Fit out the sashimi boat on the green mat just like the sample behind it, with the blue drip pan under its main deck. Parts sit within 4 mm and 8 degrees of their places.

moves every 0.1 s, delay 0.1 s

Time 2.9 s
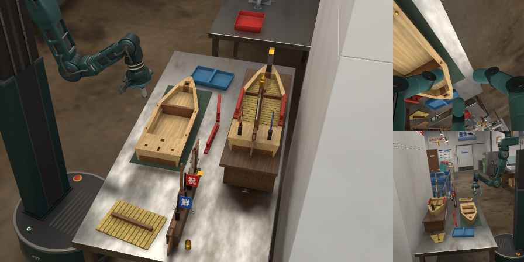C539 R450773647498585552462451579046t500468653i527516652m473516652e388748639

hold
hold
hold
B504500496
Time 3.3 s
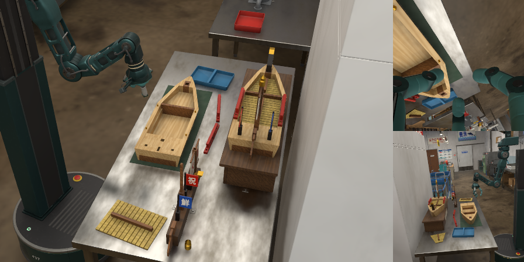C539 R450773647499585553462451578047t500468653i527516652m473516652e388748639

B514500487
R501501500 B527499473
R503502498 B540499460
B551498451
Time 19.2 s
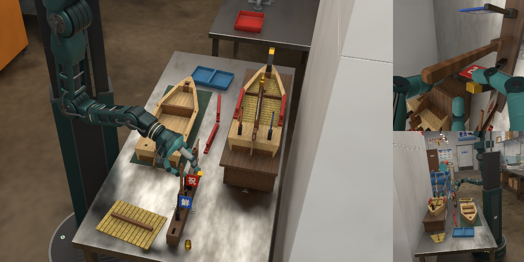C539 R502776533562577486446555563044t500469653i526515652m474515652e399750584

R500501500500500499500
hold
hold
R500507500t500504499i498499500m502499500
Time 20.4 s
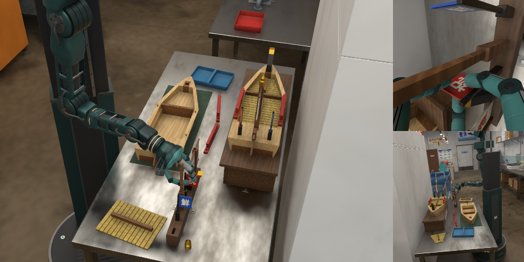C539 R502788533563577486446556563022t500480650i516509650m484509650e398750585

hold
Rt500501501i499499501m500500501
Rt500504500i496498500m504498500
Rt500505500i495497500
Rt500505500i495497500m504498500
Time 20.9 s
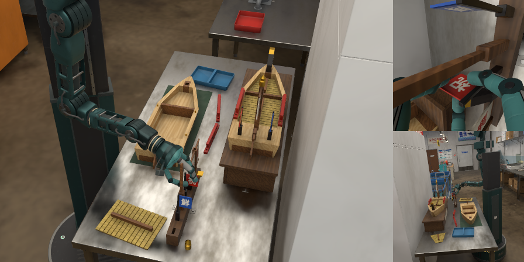C539 R502788533563577486446556563026t500479652i518511653m481511652e398750585

Rt500505500i495497500m504498500
Rt500505500i495497500m504498500
Rt500505500i495497500m504498500
Rt500505500i495497500m504498500
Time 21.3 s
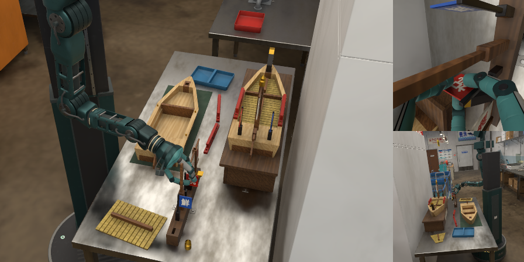C539 R502788533563577486446556563015t500485652i513507653m486508652e398750585

Rt500505500i495497500m504498500
Rt500505500i495497499m504497500
Rt500505500i495497499m504497500
Rt500505500i498499500m501500500
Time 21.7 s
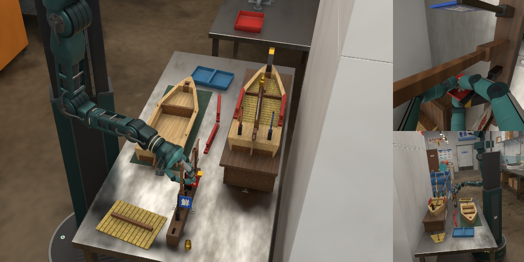C539 R502788533563577486446556563005t500490653i508505653m489506653e398750585

Rt500505497i493496496m508496496
Rt500516489i478488483m522487484
Rt500526481i467481470m534481471
Rt500528479i465480465m536479466
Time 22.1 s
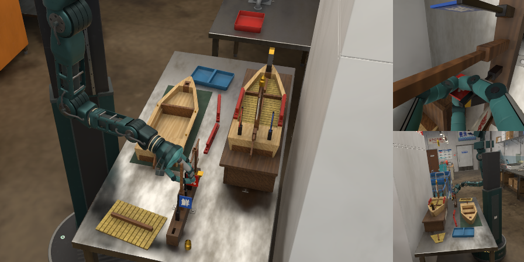C539 R502788533563577486446556563000t500493652i506503652m491505652e398750585

R500499500i466480466m535480467
R500493500
R500486500m534480468
R500482500
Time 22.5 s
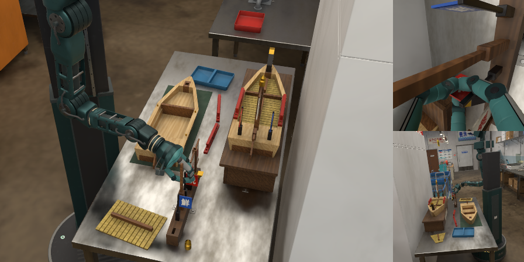C539 R502786533563576486446556563000t500494651i505503651m492505652e398750585

R500481500
R500482500
R500484500
R501490500
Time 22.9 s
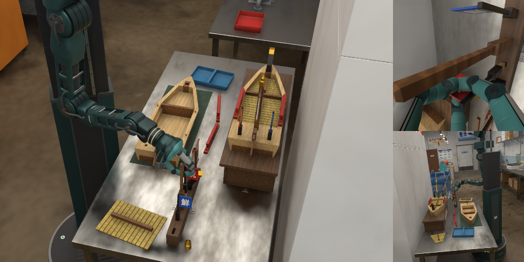C539 R502778533563576486446556563000t500494651i505503651m492505652e399750585

hold
R500500500
hold
R500499500
R501492501
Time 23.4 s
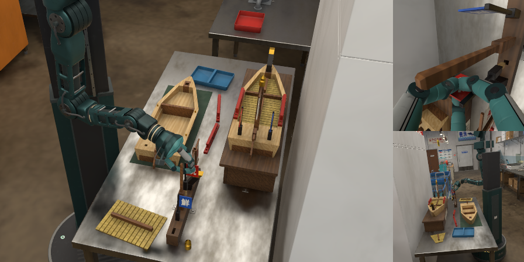C539 R502776533563577486446556563000t500494651i505503651m492505652e399750585

R503483502500499501500
R503472502
R502464501
R501457500
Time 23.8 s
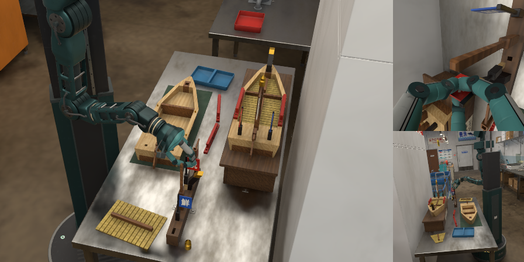C539 R503768534562577486445555563000t500494651i505503651m492505652e400751584

R499453499500501500500
R498456498
R498461498
R499470498501500499500
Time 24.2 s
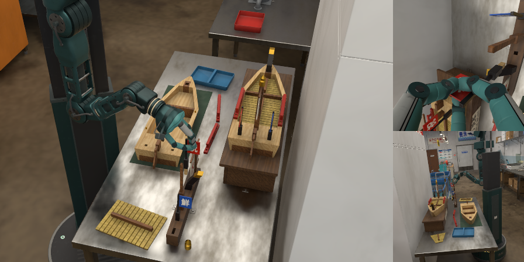C539 R502747534562577485446556563000t500494651i505503651m492505652e410751579

R499479499
R499490500
R499496500
hold
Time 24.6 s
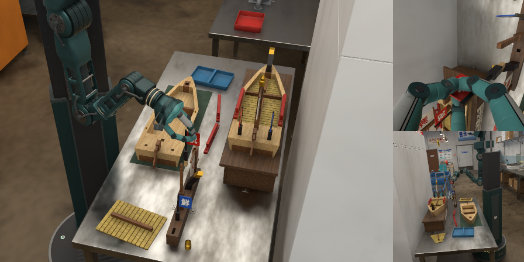C539 R502741533563577486447555564000t500494651i505503651m492505652e413751577

hold
hold
B496500503
B489500508
B479500514
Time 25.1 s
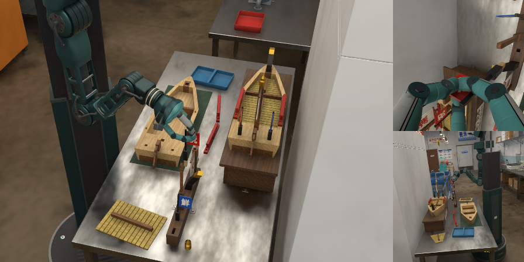C539 R502741534563577487446555564000t500494651i505503651m492505652e413751579

B471499519
R499499504499500500500 B463499525
R500499504 B456499529
B450499532
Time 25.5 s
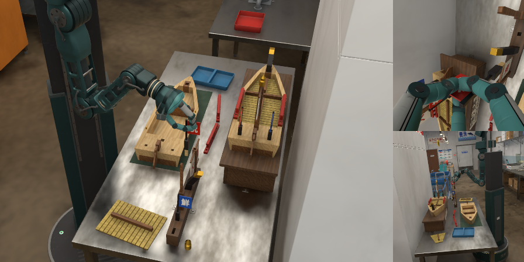C539 R502742553564577490442556560000t500494651i505503651m492505652e410751594

B444498537
B439498541
B435497543
B432497544
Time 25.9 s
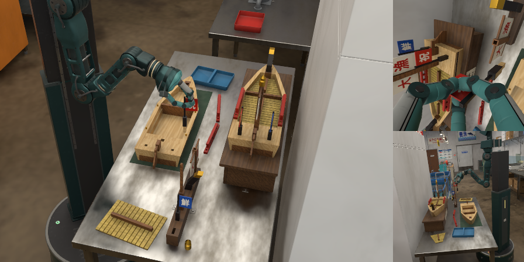C539 R499742588564577497436555553000t500494651i505503651m492505652e402751619

B429497546
B428497546
B428497547
B429497546
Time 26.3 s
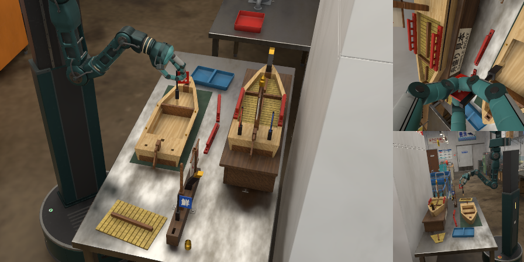C539 R489741630564577506429556544000t500494651i505503651m492505652e389751647

B431497545
B434497544
B438497541
B442497537
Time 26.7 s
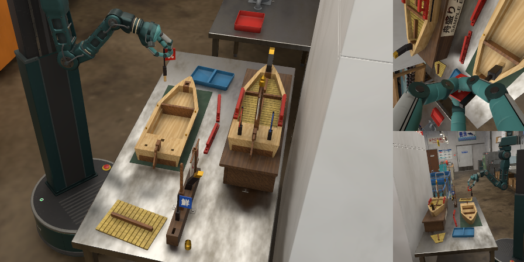C539 R474741669563577515424556534000t500494651i505503651m492505652e373751672

B448498533
B454498528
B462499524
B469499519
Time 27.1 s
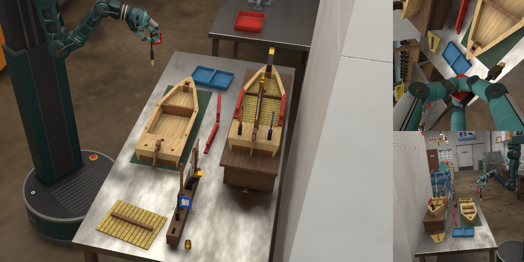C539 R461741694561576520421556527000t500494651i505503651m492505652e363751685

B477499515
B485499510
hold
B502499506
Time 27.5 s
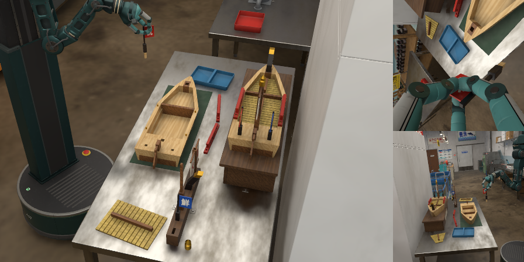C539 R453741707560576523420556523000t500494651i505503651m492505652e355751693

R502501497 B510500515
B518500527
R502501499 B526500538
B534501548
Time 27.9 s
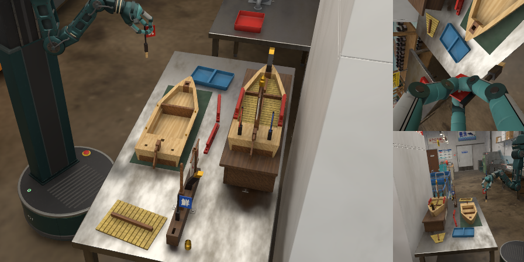C539 R457741708559576525420556520000t500494651i505503651m492505652e361751690

R502500500 B540502559
R502500500 B546503565
B551503571
R501501501 B556504576
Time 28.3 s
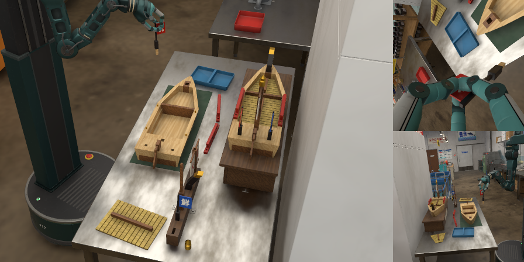C539 R467741716555576533417556509000t500494651i505503651m492505652e374751685

B559505580
B561505583
B562506583
B563506584
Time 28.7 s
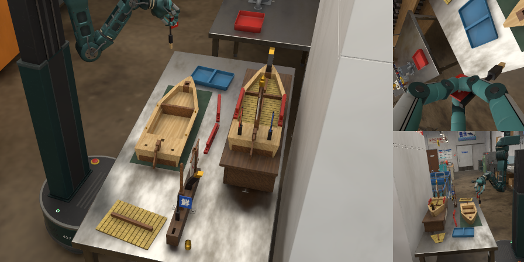C539 R484741733545576546418556487000t500494651i505503651m492505652e404751680

B562506581
B561505577
B558505574
B554505569
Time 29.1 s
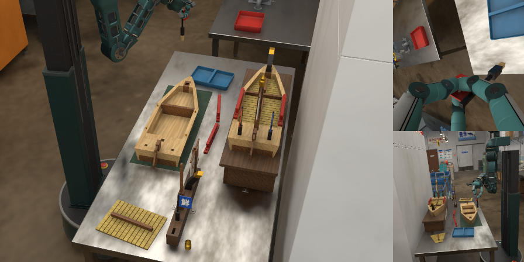C539 R495741754532577556423556468000t500494651i505503651m492505652e430751682

B549504563
B545504554
B538503547
R499499499 B531502538
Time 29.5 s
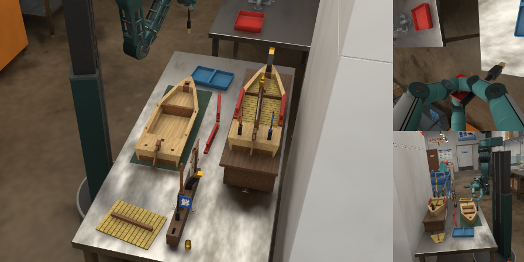C539 R499741771521577561431556454000t500494651i505503651m492505652e448751688

B524502528
B516502519
B508501509
R498499499
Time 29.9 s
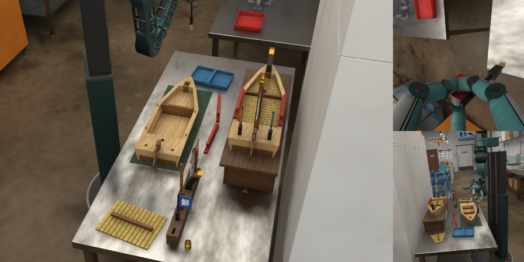C539 R502741779516577562435555449000t500494651i505503651m492505652e455751691

hold
hold
hold
hold
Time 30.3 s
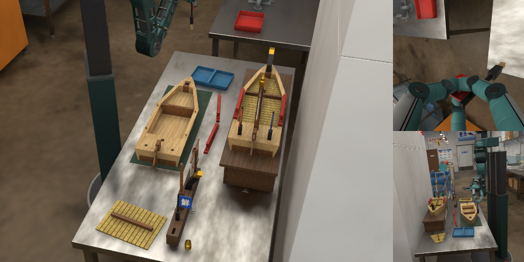C539 R501741778516576562435556449000t500494651i505503651m492505652e455751691

hold
hold
hold
hold
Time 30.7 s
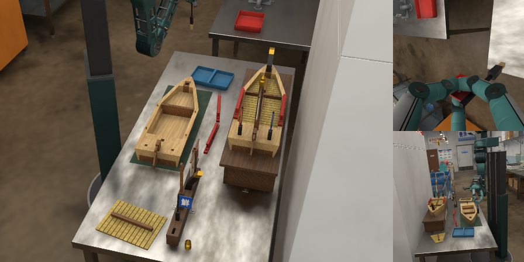C539 R501741778516577562435556449000t500494651i505503651m492505652e455751691

hold
R500501500 B500500500
R500505500e500505500
R500513500e500513500
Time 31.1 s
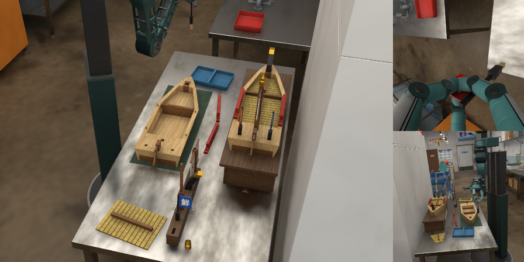C539 R501742778516577562435556449000t500494651i505503651m492505652e455752691

R500521500e500520499
R500526500e498522497
R500526500e498522497
R500523500e499521499
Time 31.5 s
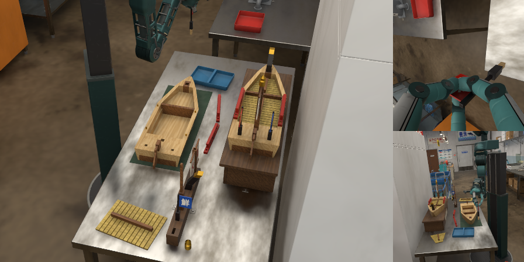C539 R501751778516577562435556448000t500494651i505503651m492505652e454760690

R500520500e500521500
R500519500e501520501
R500518500e501521502
R500514500e503521505
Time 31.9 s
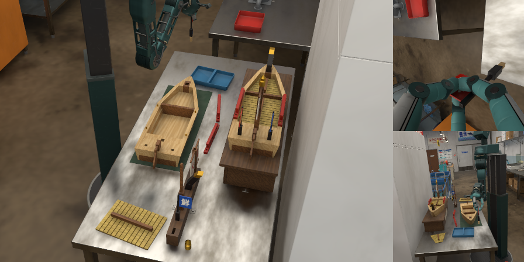C539 R501760778516577562435556448000t500494651i505503651m492505652e454769690

hold
hold
hold
hold
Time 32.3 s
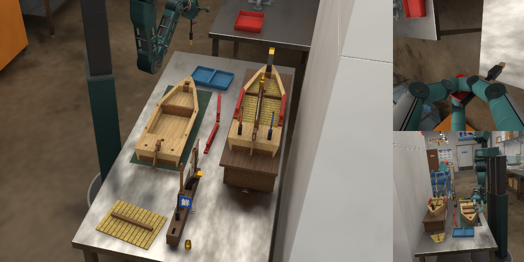C539 R501762779516576562435556449000t500494651i505503651m492505652e455772691

hold
R507503491500504500500
R514504481499508501500
R521505471499513501500
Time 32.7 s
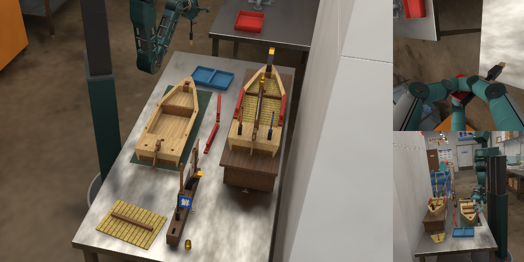C539 R502763777517577562434556450000t500494651i505503651m492505652e455772690

R527507462499517501500
R531509455499520501500
R534509451498522501500
R535508448498524501500
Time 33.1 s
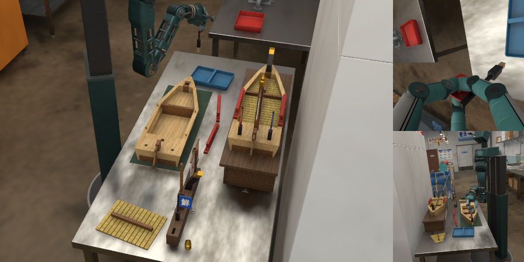C539 R515766759531578554421553469000t500494651i505503651m492505652e449772683

R534508447498525500500
R531508445498525500500
R528506444499525500500
R525504442499525500500
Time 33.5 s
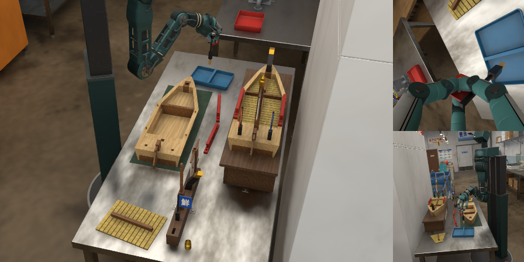C539 R530770736547579538415552497000t500494651i505503651m492505652e445772681

R522502441499525500500
R519501440499525500500
R516500438499526500500
R512498437499526500500
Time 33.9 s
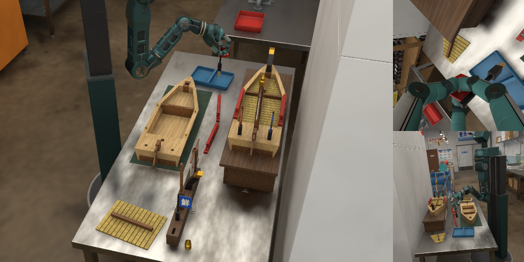C539 R540770711557580519419552528000t500494651i505503651m492505652e443772683

R508497437499526500500
R504496437499526500500
R500495437499526500500
R495495437500526500500
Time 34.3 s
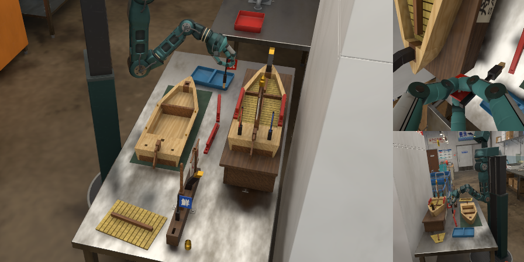C539 R543769683560580497435552555000t500494651i505503651m492505652e446772686

R490496438500526500500
R483497440499526500500
R476499442499526500500
R469501446498526500500
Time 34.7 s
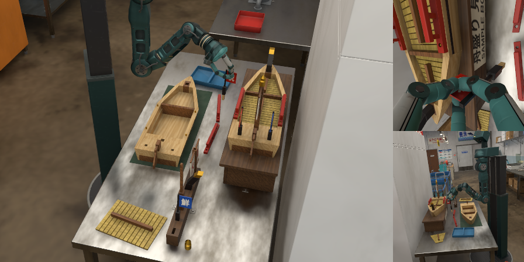C539 R538768657555580475459552575000t500494651i505503651m492505652e448772687

R463502449498526501500
R459503452498525501500
R456503455498525501500
R453503458498525501500
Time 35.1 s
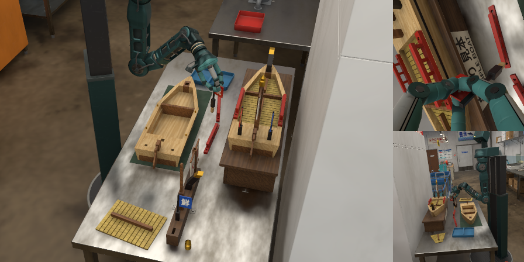C539 R525768637544579458485553584000t500494651i505503651m492505652e446772688

R451502461498525501500
R448501464499524501500
R446501466499524500500
R444500469499524500500
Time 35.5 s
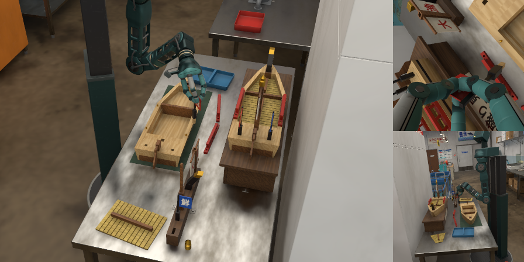C539 R501769617524579443518554582000t500494651i505503651m492505652e444772692

R444499471499523500500
R443498473498523500500
R443499475498523500500
R448501479499521500500
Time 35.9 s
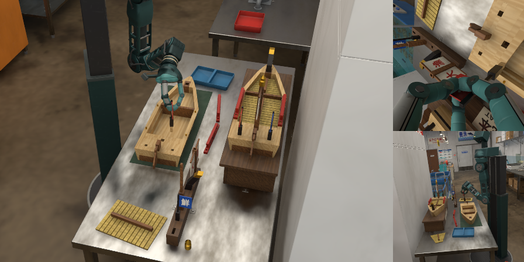C539 R476769605504578437545555571000t500494651i505503651m492505652e446772694

R454503481499519500500
R465505485499515500500
R476506489500510499500
R487503494500506500500
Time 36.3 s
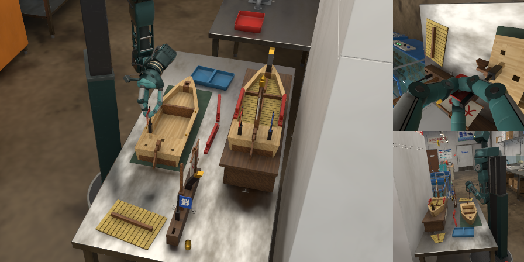C539 R458771597490577438561554557000t500494651i505503651m492505652e450772692

hold
hold
hold
hold
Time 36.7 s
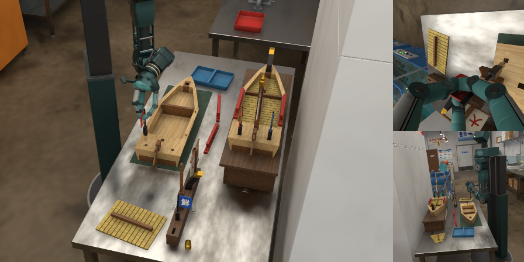C539 R456771596487577438563555555000t500494651i505503651m492505652e450772691

hold
R500506500
R499511500500499499500
R498512500
R499511500
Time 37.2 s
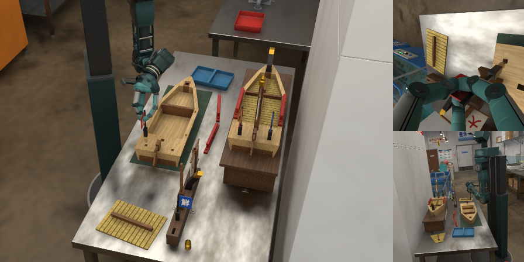C539 R456774596488577438563554556000t500494651i505503651m492505652e449772694

R499510500
R500509500
R500510500
R500512500
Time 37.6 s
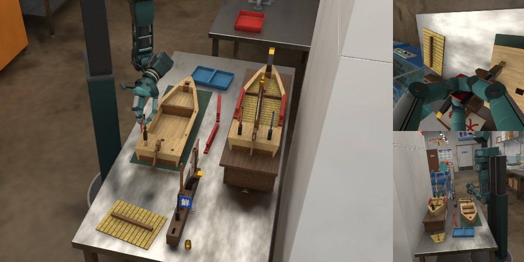C539 R456778596488577438563554555000t500494651i505503651m492505652e448772696

R500515500
R500516500
R500511500
hold
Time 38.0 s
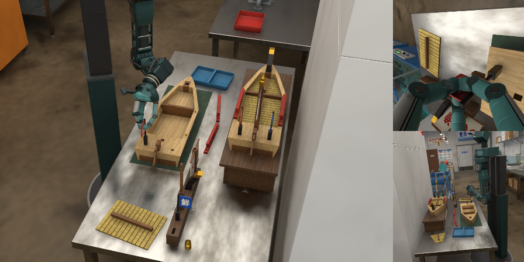C539 R456784596488577438563554556000t500494651i505503651m492505652e447771698

hold
Rt500526481i467481468
Rt500516488i477487479m524486479
Rt500495498i499500495m503498495
Rt500481502i517510501m486508501
Rt500479502i519511502m484509501
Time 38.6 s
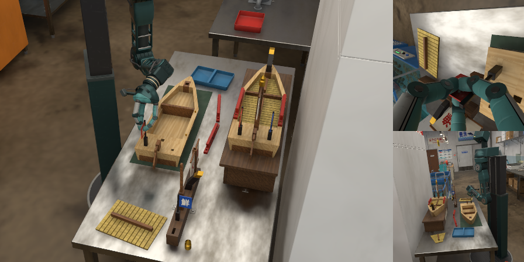C539 R456785596488577438563554556001t500492649i506504650m490506650e447771698

Rt500482502i520512503m482510502
Rt500493500i509505501m492505501
Rt500498501m498501501
R500498500i499500500
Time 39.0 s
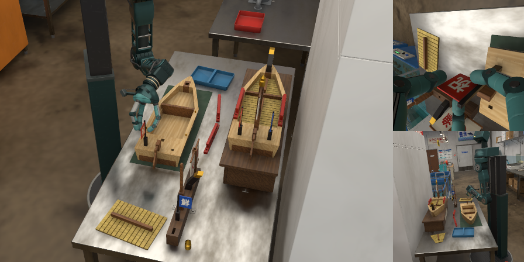C539 R456785596488577438563554556042t500472652i525515652m474515652e447771698

R500490500
R500481500
R501476502500499501500
R503476507501498503500
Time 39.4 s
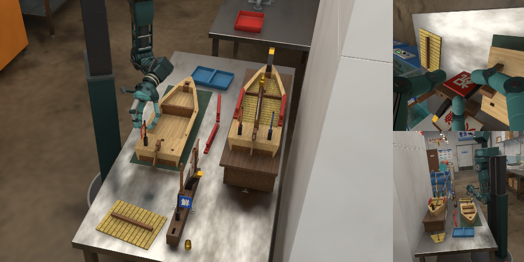C539 R456779596488577438563554556040t500472653i524514652m476514653e448772696

R509482519503493507500
R517491530506488510500
R527503538509483510500
R535513542512481509500
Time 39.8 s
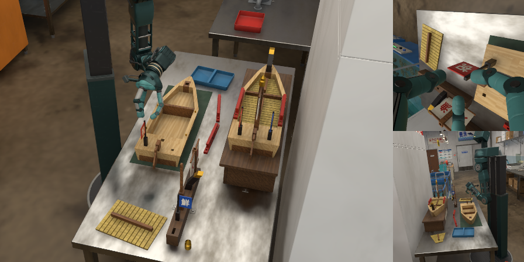C539 R461774606487580441549557566040t500472653i524514652m476514653e443771699

R539518543512480508500
R540520543512479507500
R539520544512479506500
R537519546512479505500
